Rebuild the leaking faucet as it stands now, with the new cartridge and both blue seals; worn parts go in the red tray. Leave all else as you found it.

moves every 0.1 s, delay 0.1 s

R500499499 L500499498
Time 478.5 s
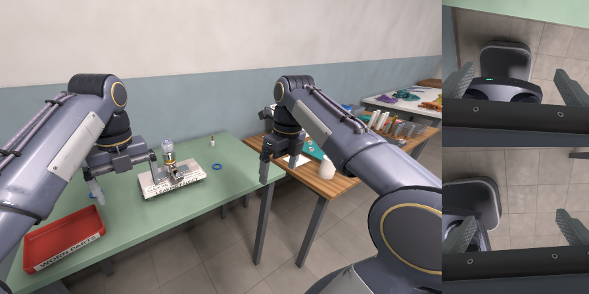C530 R540581349500600500583500556110e556542275 L445578329500600500583500556110e438550257 E466529

R500497499 L500498498
R499493498e500494500 L500494499e500494500
R499488498e500488499 L500488499e500488500
R500482498e500482500 L499482499e500482500
R500478499e500480501 L499477498e500480501
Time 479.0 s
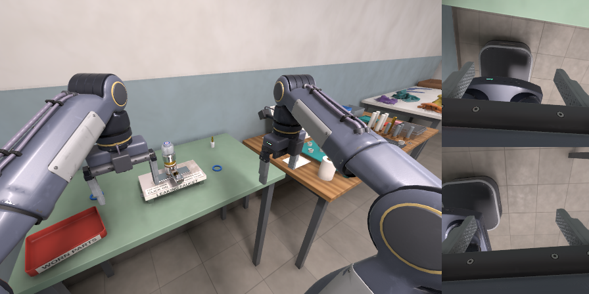C530 R540581349500600500583500556110e555543275 L445578329500600500583500556110e438551257 E466529

R500473499e500479502 L500473498e501480503
R500474498e500480501 L500475499e501481503
R499477498e500479500 L500478499e501480501
R499479499e499479500 L500479499e500479500
R500479499e499479500 L500479498e500479500
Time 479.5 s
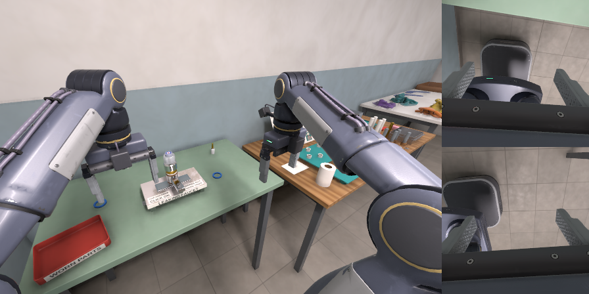C530 R540580349500600500583500556110e556543276 L445576329500600500583500556110e439552258 E466529

R500478499e500479500 L499478498e500479500
R500478498e500479500 L499478498e500479500
R500478498e500479500 L500478499e500480501
R500478498e500479500 L500478499e500480501
R499478499e500479500 L500478499e500479500
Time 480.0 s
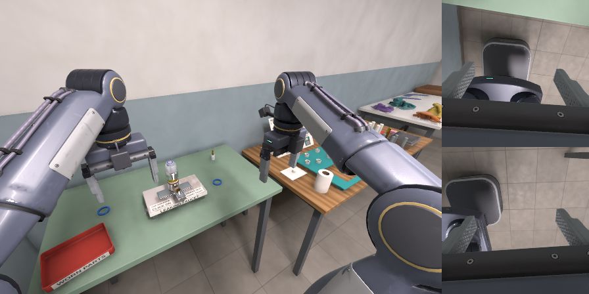C530 R540579349500600500583500556110e555544276 L445576329500600500583500556110e439552258 E466529

R499480499e500479500 L500480498e499479499
R500479498e500479500 L499479498e499479499
R500479498e500480500 L499479498e500480500
R500478498e500480500 L500479499e501480500
R499479499e500480500 L500480499e500480500
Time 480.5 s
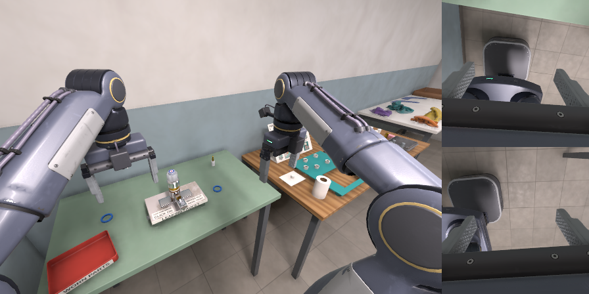C530 R540580349500600500583500556110e555543276 L445576328500600500583500556110e439552258 E466529

R500481499e500479500 L500481498e499479499
R500485498e500479498 L499485498e498477496
R500490498e500486498 L500490498e499484497
hold
hold
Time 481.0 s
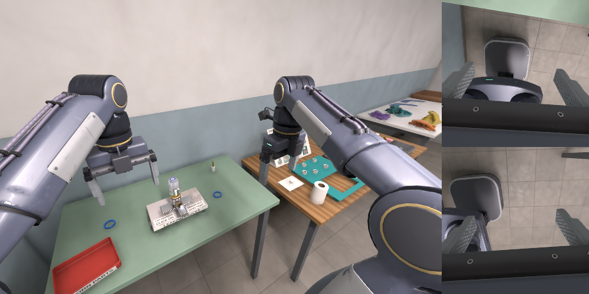C529 R540582350500600500583500556110e555542275 L445578329500600500583500556110e438550257 E466529

hold
hold
E503502
E521514
E552535
E584557
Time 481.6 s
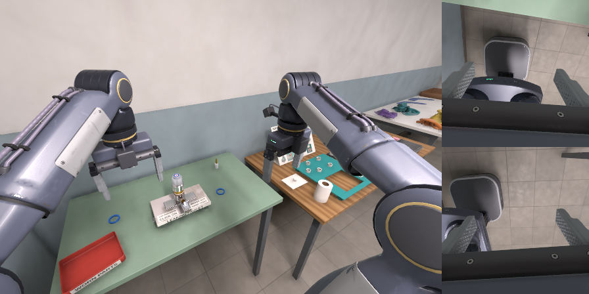C531 R545581348500600500585500552110e558542273 L450577331500600500586500552110e440549260 E469531

E604570
E604570
E583556
E550534
hold
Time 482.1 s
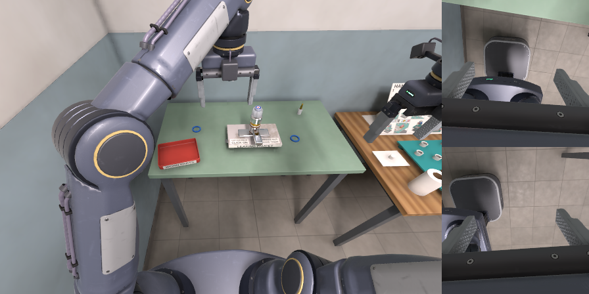C550 R599572314500600500600500505110e574533243 L507569345500600500600500505110e464541287 E497550

hold
hold
hold
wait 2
R496500500500500500474 L488502497500500500474
R494502501 L476505494
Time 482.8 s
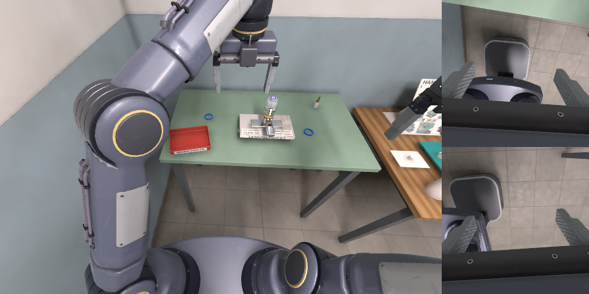C552 R603571310500600500600500500110e575532240 L513568345500600500600500500110e467540289 E500552

R489505504 L461508491
R486507506 L452511490
R483509508 L449513489
R481511510 L449513489
R480513510 L448512489
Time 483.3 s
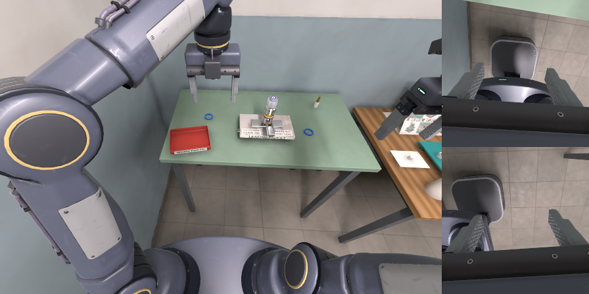C552 R598575313500600500600500500084e575533240 L493574341500600500600500500084e449533279 E500552

R479513511 L447512488
R479512511 L448513488
R480512511 L448513489
R480513510 L447512489
R479513510 L448512488
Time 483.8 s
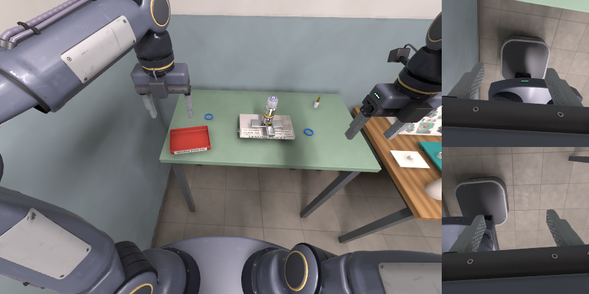C552 R587582320500600499600500500084e577533243 L465581336500600500600500500084e431531266 E500552

R480512510501500500500 L449512488
R481512510 L448513488
R482511509 L448513488
R485509508 L450512489
R490506505 L461509491
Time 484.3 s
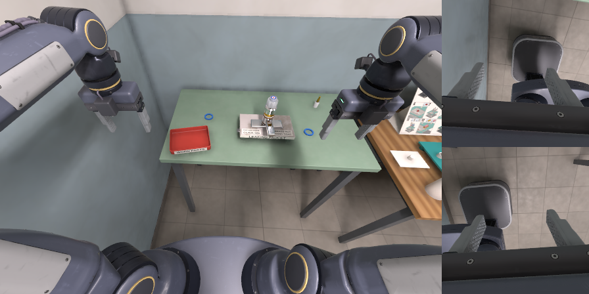C552 R576590326500600500600500500084e578533248 L434589329500600500600500500084e421533252 E500552

R494503502 L473506493
R498501500 L486503496
L495501498
hold
hold
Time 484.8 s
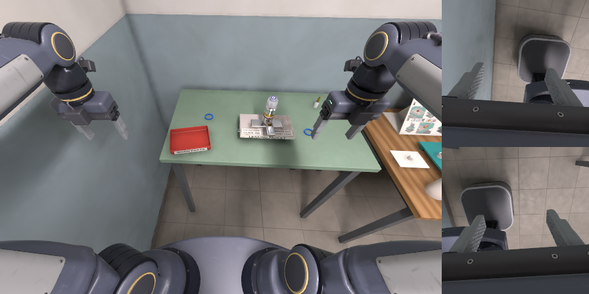C552 R574591327500600500600500500084e578533249 L424592327500600500600500500084e420533249 E500552

hold
hold
hold
R500499498 L500498498
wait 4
B505496499
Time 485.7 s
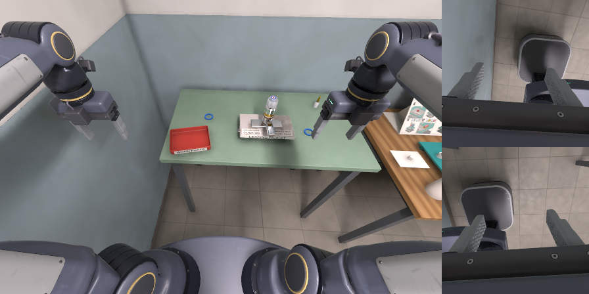C552 R574591327500600500600500500084e578533249 L424591327500600500600500500084e420533249 E500552

B513488498
B521480498
L504500502500500500500 B529473497
B537466495
B541462494
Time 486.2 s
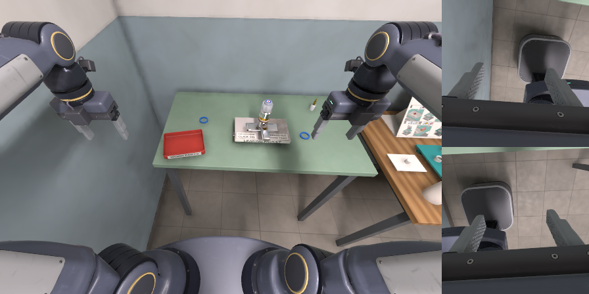C552 R574591327500600500600500500084e581533251 L424591327500600500600500500084e422533252 E500552

B545457494
B546456494
B547457494
B546458494
B543460495
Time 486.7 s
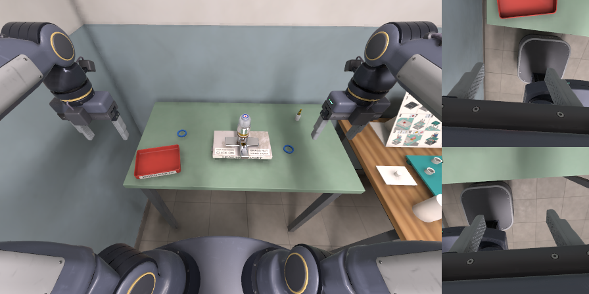C552 R574591327500600500600500500084e578533249 L424591327500600500600500500084e419533249 E500552

B538465496
B531471496
B523478497
B514487498
B506494499
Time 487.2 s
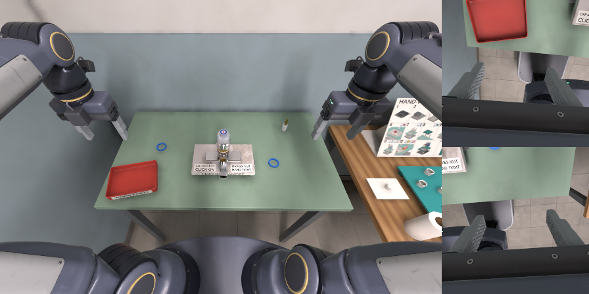C552 R574592327500600500600500500084e578533248 L424591327500600500600500500084e419533248 E500552

hold
hold
hold
hold
hold
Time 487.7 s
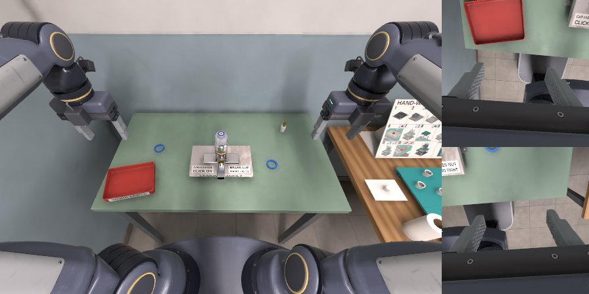C552 R574591327500600500600500500084e579533249 L424591327500600500600500500084e420533249 E500552

hold
hold
R490502502
R479504507
R467507512
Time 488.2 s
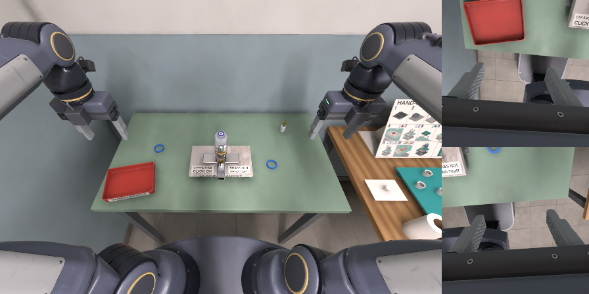C552 R571592328500600500600500500084e578533250 L424591327500600500600500500084e420533249 E500552

R457509515
R452511517
R451511517500501500500
R451511517
R451510517
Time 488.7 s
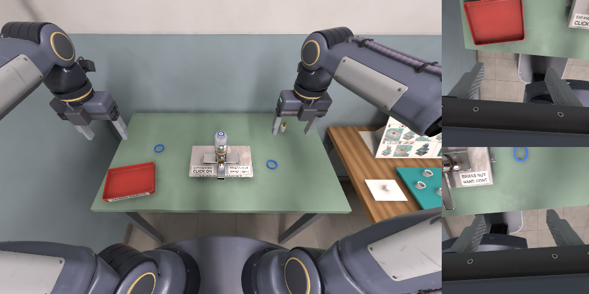C552 R545598338500600500600499499084e578535268 L424591327500600500600500500084e420533249 E500552

R451510517
R453510516
R453511516
R452511517
R453510517
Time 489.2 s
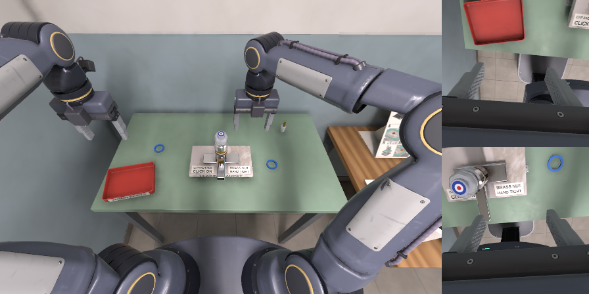C552 R521604347501600500600499499084e570538284 L424591327500600500600500500084e420533249 E500552

R455510516
R464508513501501500500
R474506509
R487502503
R497500500500500501500
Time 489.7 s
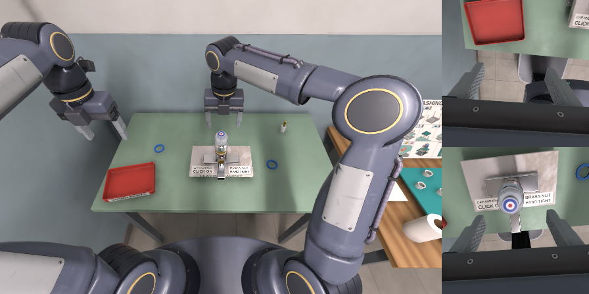C552 R501608354501600500600499498084e556544299 L424592327500600500600500500084e420533248 E500552

hold
hold
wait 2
R502499499
hold
hold
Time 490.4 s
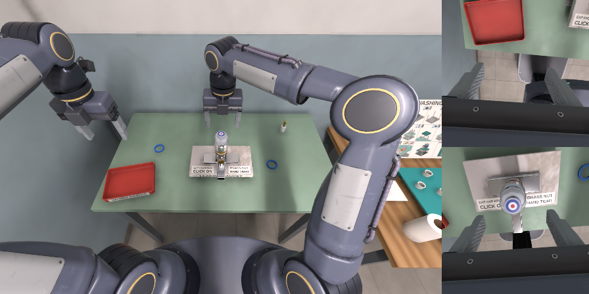C552 R501608354500600500600500498084e556544299 L424591327500600500600500500084e420533249 E500552

hold
R498511499
R496523500
R497529501
R500529500e502507509
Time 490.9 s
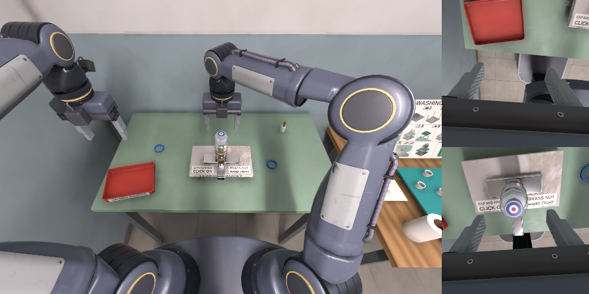C552 R500613355500600500600500498084e555545300 L424591327500600500600500500084e420533249 E500552

R501527499
R501523499
R500517499
R501511499
R501505499
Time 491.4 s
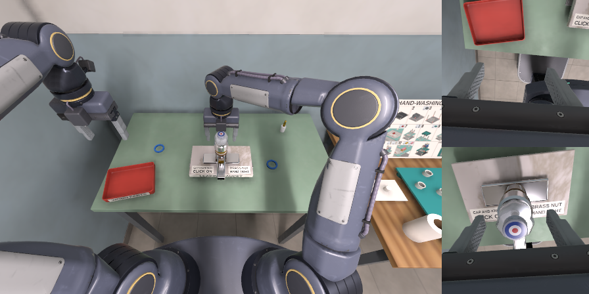C552 R500627355500600500600500498084e556548304 L424592327500600500600500500084e420533249 E500552

hold
hold
R501499499500500500460 L501499499500500500492
R501499499500500500460
R501500499500500500460
R500500499500500500460
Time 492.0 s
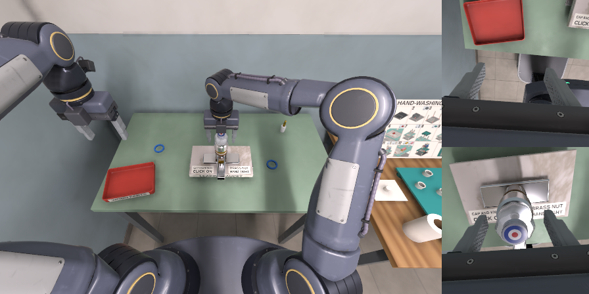C552 R500628355500600500600500498070e556548304 L424591327500600500600500500076e420533249 E500552

R500499499500500500460
R501499499501500500460
R501499499501500500490
R501499499500500500490
R501498499500500500490 L502500499
R501492499 L507502501
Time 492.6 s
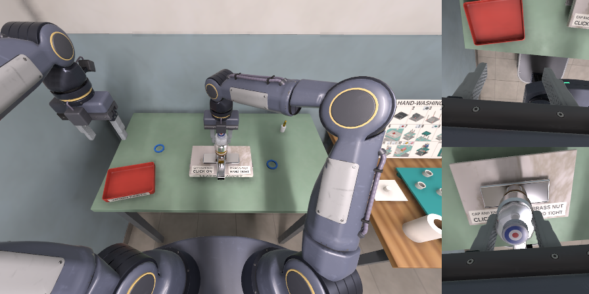C552 R500629355500600500600500498047e556548304 L424591327500600500600500500076e420533249 E500552

R501485499 L515504504
R501477499 L526506508
R502480499 L535509511
R510485503 L539512513
R521491507 L541512513
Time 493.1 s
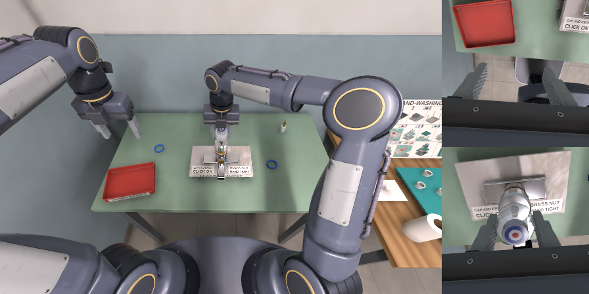C552 R500621355500600500600500498047e556546302 L434595331500600500600500500076e422533253 E500552

R536500512500499500500 L541512514
R546506516 L541511514
R550513518 L540511513500501500500
R548517518 L540511513
R546521517e521510505 L539512513
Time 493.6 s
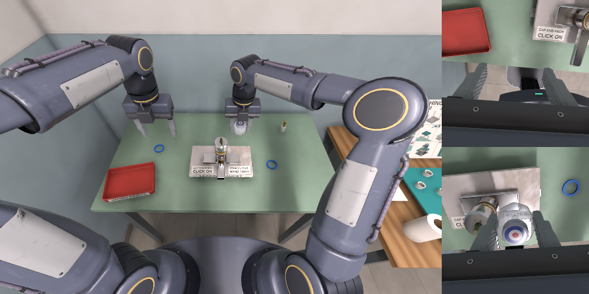C552 R522624363500600500600500499047e566547301 L458602339500600499600500499076e431532269 E500552

R546525517 L540512514
R543530516 L540512514
R538533514 L539511514
R535538512501499500500 L539512513
R531543511 L540512513
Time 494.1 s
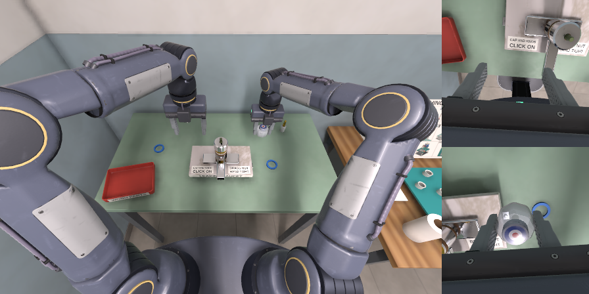C552 R545640372500600500600500499047e576555305 L480609347500600499600500499076e443535282 E500552

R523546508 L539511513
R516547506 L536511512501501499500
R509540503 L528509510
R503527501 L518505506
R500513499 L508501502
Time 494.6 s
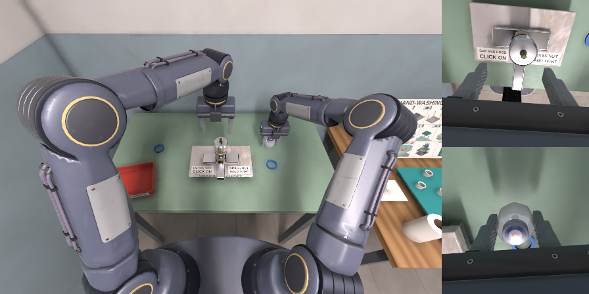C552 R554663376500600500600500500047e578565313 L498615354500600500600500498076e454539291 E500552

hold
L499499499
hold
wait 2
L498499499
R498499500
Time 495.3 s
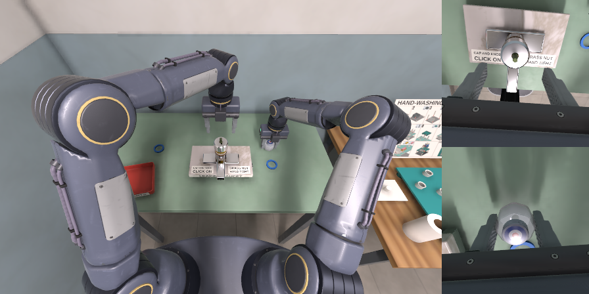C552 R555666376500600500600500500047e578565313 L499615354500600500600500498076e455539291 E500552

hold
hold
hold
R499505498e503507504 L499508499
R499512498e503510506 L500517499
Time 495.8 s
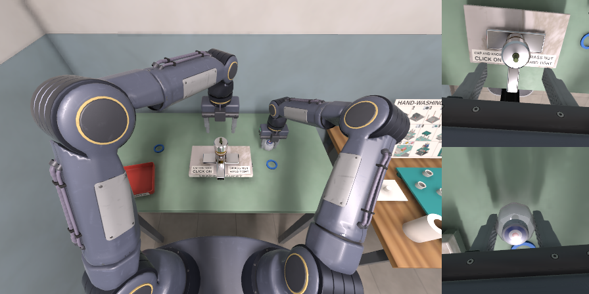C552 R554666376500600500600500500047e579566314 L499616355500600500600500498076e455540292 E500552

R500513499 L500525499
R500510499 L500530499
R500504499500500500500 L499531499
L499529499500500500500
R499499499 L499522499
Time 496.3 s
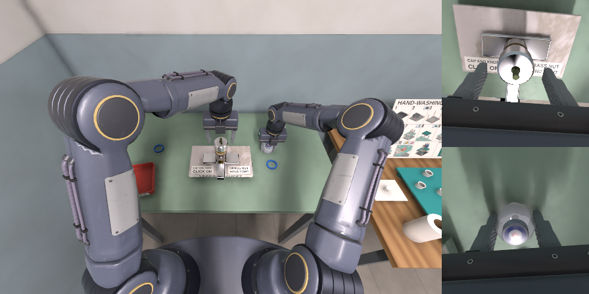C552 R554671376500600500600500500047e579569315 L499632355500600500600500498076e457542296 E500552

L499514498
L500506498
hold
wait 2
R500499499500500500525 L499499499500500500472
hold
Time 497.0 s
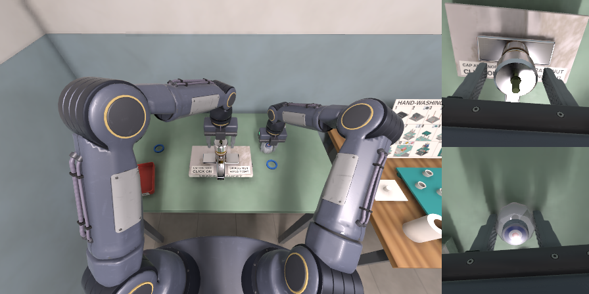C552 R554671376500600500600500500047e579569315 L499636354500600500600500498076e458543297 E500552

hold
hold
hold
hold
R499497499 L500496499
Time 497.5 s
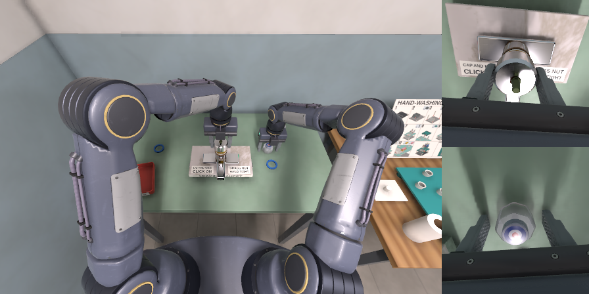C552 R554671376500600500600500500072e579569315 L499636354500600500600500498054e458543297 E500552

R499494499 L500489499
R499488499 L499482499500500500490
R499482499 L499477499
R499478499 L499475499
R500475499 L499474499
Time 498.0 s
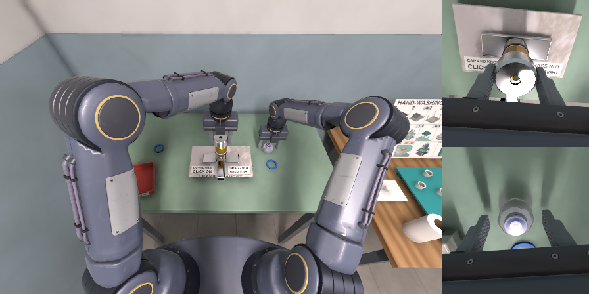C552 R554666376500600500600500500072e579566314 L499628354500600500600500498053e457542295 E500552

R498473499 L497476501
R494469498 L493479503
R490466495 L484485508
R485465493 L472494516
R481467492 L464505521
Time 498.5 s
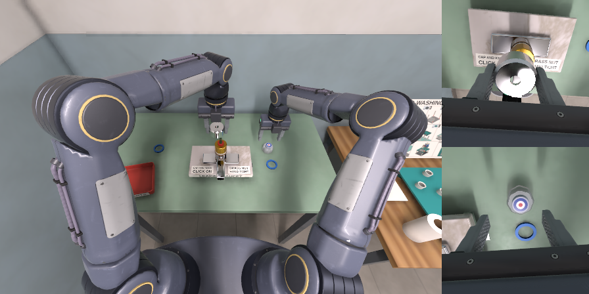C552 R551649375500600500600500500072e578559308 L494618357500600500600500498053e454540293 E500552

R478468491 L460513524501499500500
R477469490500501500500 L460519524
R475470489 L459523523
R474474489 L463525522
R472476488 L464527521
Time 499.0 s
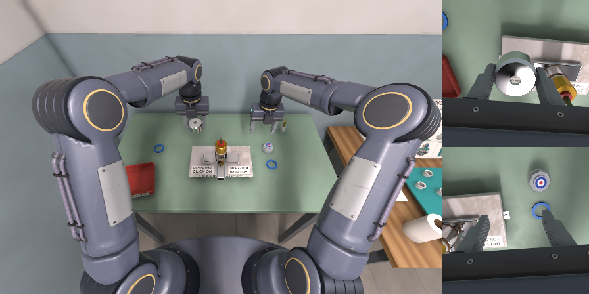C552 R539633370500600500600500499072e573551303 L473627371500600500600500499053e447544299 E500552

R470478488 L465530520
R468480487 L466531520
R467483486e489497500 L467533519
R466486486 L469535518
R466490485 L472538516
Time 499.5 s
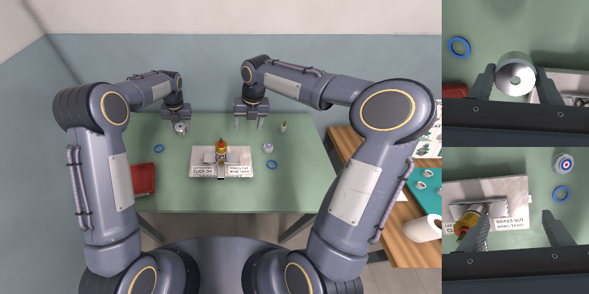C552 R522622363500600500600500499072e567547300 L455645382500600500600500499053e442554310 E500552

R464493485500501500500 L475541514500499500500
R465497485 L481542511
R467501486 L488540507
R472503487 L494532503
R481503491 L498518501
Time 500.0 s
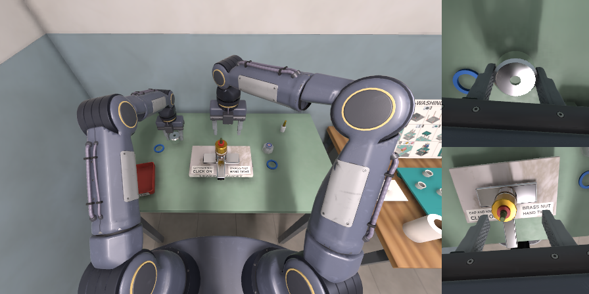C552 R504621356500600500600500498072e558546301 L445667388500600499600500500053e438568320 E500552

R489501494 L500508499
hold
R500500499
hold
hold
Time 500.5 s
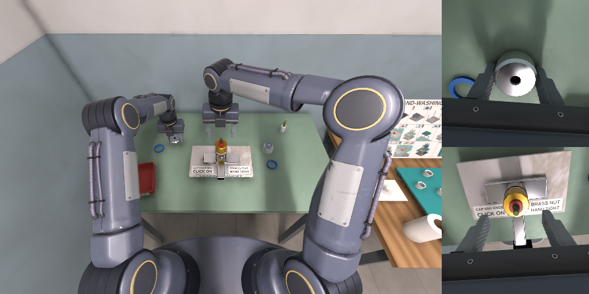C552 R499621354500600500600500498072e555546301 L444670389500600500600500500053e438571322 E500552

hold
hold
R502499499
hold
R501500499
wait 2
R500512499500500500473
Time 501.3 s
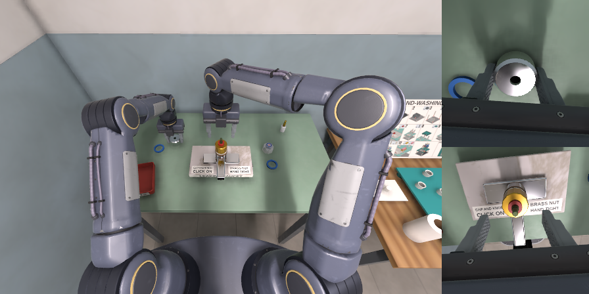C552 R500621354500600500600500498072e556546301 L444670389500600500600500500053e438571322 E500552

R500524499
R501526499
R501520499
R500511499
R500503499
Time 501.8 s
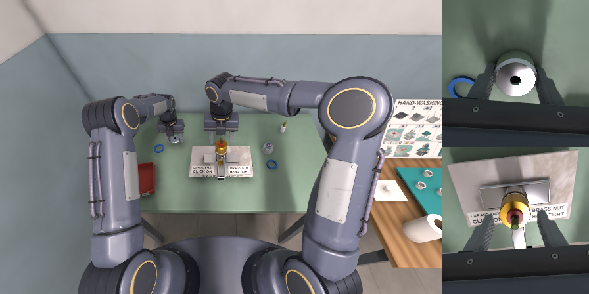C552 R500632354500600500600500498046e555549304 L444670389500600500600500500053e438571322 E500552

hold
hold
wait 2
R500499499500500500475 L500500500500500500519
hold
hold
